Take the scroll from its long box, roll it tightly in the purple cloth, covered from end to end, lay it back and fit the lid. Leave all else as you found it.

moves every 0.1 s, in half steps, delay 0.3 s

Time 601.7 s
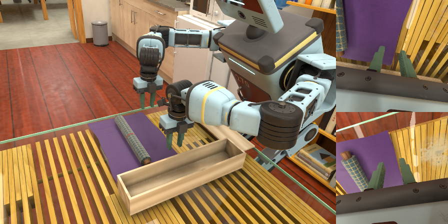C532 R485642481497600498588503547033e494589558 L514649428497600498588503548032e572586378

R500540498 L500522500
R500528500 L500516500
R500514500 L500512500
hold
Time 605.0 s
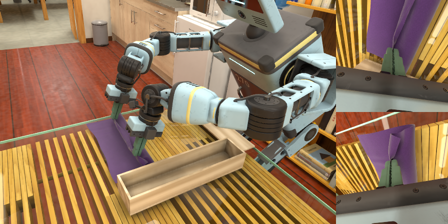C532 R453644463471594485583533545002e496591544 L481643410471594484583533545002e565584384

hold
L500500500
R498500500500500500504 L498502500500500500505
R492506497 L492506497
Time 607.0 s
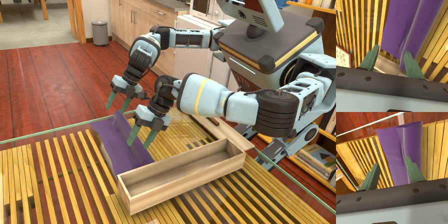C532 R454634464456587477576550541055e495586552 L483634411456587476576550541055e570579381

hold
R500498500497502506504 L498498500497500506504
R500496500496502514513 L498496502492500513514
R500490500493504523500 L497492504489500523500
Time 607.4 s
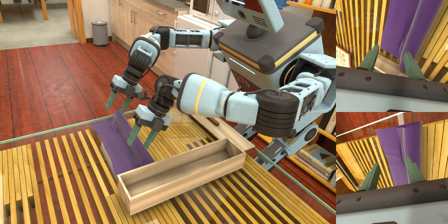C532 R454634464456587477576550541055e495586552 L483634411456587476576550541055e570579381

R500486500489508533527 L495486505484500530514
R500484502486510540500 L495484507479500537500
R500482502483512546529 L497480510476500543514
R500478502483512550500 L496478512475502547500e500510498
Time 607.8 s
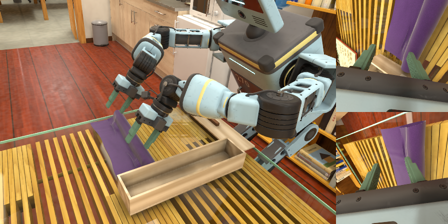C532 R454632464441577474568564535066e494586554 L482632412444577469567564537082e571579379

R502476500483512550512 L496476512475502547511e493512505
R502482500486510540500e501510490 L497480510480500540500
R504488501489508533500e501470476 L497486508484500530500
R504494501490506529504e504428458 L499494506486500524503
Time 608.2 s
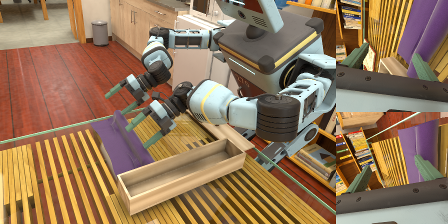C532 R454628464416548473544587521106e494590555 L481627414422547458542588522107e571582379

R502500500493504521500e509422451 L499502506489500519500
R497506504496504514500e513440453 L498512502492500513500
R488516498497504508500 L486518496
R477520491e506498475 L475520488
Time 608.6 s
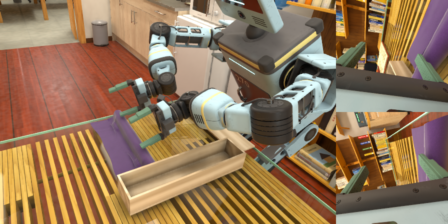C532 R455626464407527474524596513110e495579547 L481626415415527454524596513110e569586381

R462518481 L460514480
R449516473 L449516473
R444518468 L444516470
R444518468 L444516470
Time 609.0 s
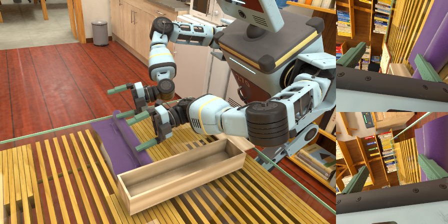C532 R452628463406522475520597511109e497576542 L477628414415523454521597511108e568587382

R444520468 L444518470e484506516
R446520468 L444518470e484506516
R446520468 L444520470e481510520
R450518471 L447516472e483510520
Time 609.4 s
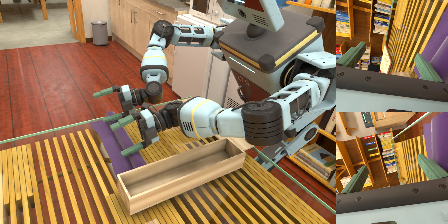C532 R440629457406523476520597511108e498579537 L465629407415524454521597511107e566589384

R459508476 L459504478
R478492487 L479490489
R509476505 L511472508
R539464522 L541462522
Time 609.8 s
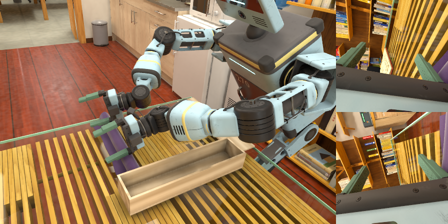C532 R428631451406523476521597511109e499583531 L454631401415525454522597512108e562590388

R562464535e492452541 L562466533e524474473
R566472535e494454540 L566474535e519476480
R554482530 L555480528e516480484
R537490521 L538488519
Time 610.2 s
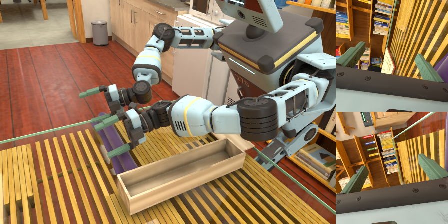C532 R432626453406523475521597511110e499580533 L458625404415524454522597512110e563587386

R519496511 L517496510
L504498503
R500500500
hold
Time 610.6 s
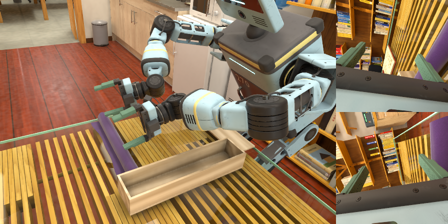C532 R443622458406523475521597511110e498573540 L469621409415524454521597512110e567583383

R498504500 L498506500
R493518495 L491518495
R487532492 L485530492
R487536494 L487536494
R485532492 L485534492
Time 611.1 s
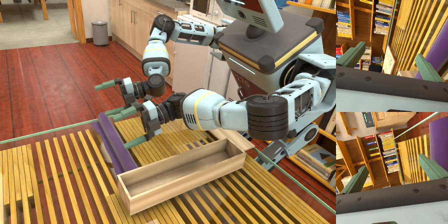C532 R443622458406523475521597511110e498573540 L469622409415524454521597512110e567583383

R472522484 L470520484
R455516474 L455516476e483506518
R446518468 L444516470
R444518468 L442516470
